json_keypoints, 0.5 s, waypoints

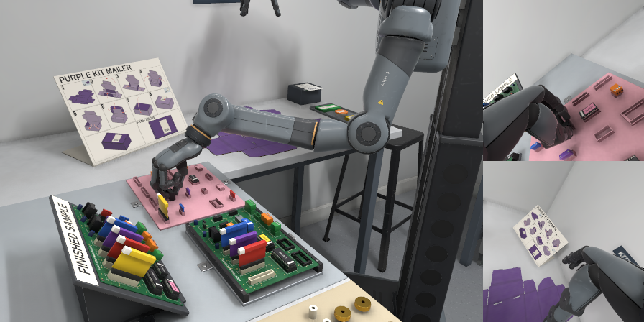R 508 -196 1239, 0 0 -100, 100 0 0, 96, tips 17 -13 122, 29 106 123, 6 107 125, -18 107 121. L 569 440 880, 8 6 -100, -69 -72 -9, 10, tips 17 -31 123, 25 -58 125, 6 -57 125, -13 -40 66. Base. Camera 159 1225 1342, 26 -88 -41, -96 -28 0
{"right": {"points": [507.6, -196.4, 1358.8, 449.6, -196.3, 1238.8, 565.6, -196.3, 1238.8], "thumb": [16.8, -12.7, 121.9], "index": [29.1, 106.0, 123.5], "middle": [5.6, 107.0, 124.6], "ring": [-18.0, 106.8, 121.1]}, "left": {"points": [559.1, 432.9, 999.2, 558.1, 428.7, 878.3, 579.0, 450.4, 881.2], "thumb": [16.7, -31.0, 123.4], "index": [24.5, -58.2, 124.5], "middle": [5.6, -57.4, 124.6], "ring": [-13.1, -40.0, 66.4]}, "base": [0.0, 0.0, 0.000]}

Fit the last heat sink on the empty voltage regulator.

{"right": {"points": [506.9, -196.5, 1358.9, 448.9, -196.5, 1238.9, 564.9, -196.4, 1238.9]}, "left": {"points": [551.5, 441.1, 1019.2, 554.0, 440.6, 898.8, 567.9, 454.9, 900.7], "thumb": [18.3, -44.9, 119.9], "index": [23.5, -51.2, 122.5], "middle": [5.6, -53.1, 121.9], "ring": [-13.1, -40.0, 61.1]}}
